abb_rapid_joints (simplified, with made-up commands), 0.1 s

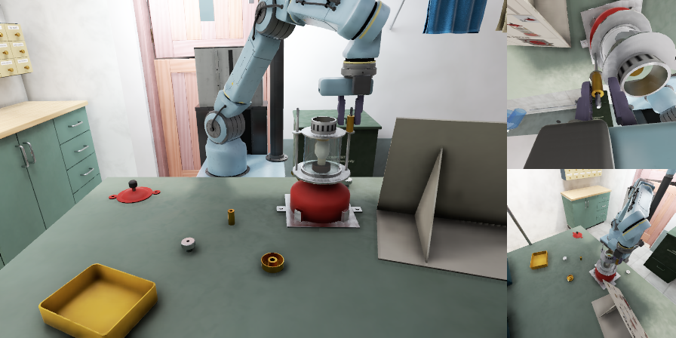R joints -57 29 -28 74 -15 95 1, 480 350 227, 0 1 -100, 0 -100 -1, 23. Torso joints 391. Base. Camera 1184 180 405, -92 -7 -39, -6 100 -3
MoveAbsJ [-56.7,29.3,-28.0,74.2,-14.8,95.0,0.6], v10, fine, tool0;
g_MoveTo 22.8;
Set_torso [391.4];
Set_base [0.0,0.0,0.0];

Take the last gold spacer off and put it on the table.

MoveAbsJ [-56.7,29.2,-28.0,74.7,-14.7,94.6,0.7], v30, fine, tool0;
Set_base [0.0,0.1,0.0];
